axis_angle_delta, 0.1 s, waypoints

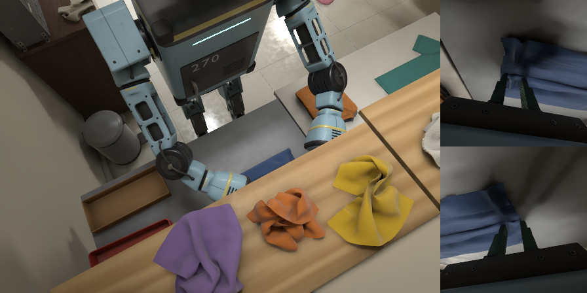R 434 -82 21, -45 0 -89, -1 -100 1, 26. L 434 119 22, -46 1 -89, -1 -100 0, 26. Base. Camera 610 -234 1045, -35 13 -93, 47 88 -6

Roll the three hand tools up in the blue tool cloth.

right position: 1.9 0.2 1.8; rotation: -0.01 -1.00 0.00 6.7
left position: 1.8 0.0 1.8; rotation: 0.01 -1.00 0.00 7.2
base: 0.0 0.0 0.0
